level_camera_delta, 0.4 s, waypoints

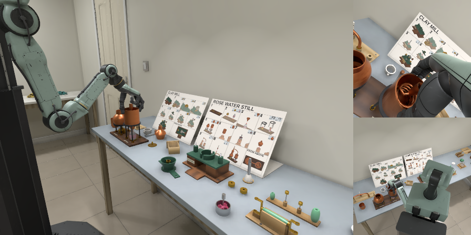R -272 286 1187, -1 100 -1, 77 1 64, 84, tips 19 4 149, 31 107 150, 8 108 150, -13 51 67. Base. Camera 486, 0 27 96, 100 1 0

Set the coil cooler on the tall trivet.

R500500500500500500504t500499501i500502500m500502500r500500500 B500500500
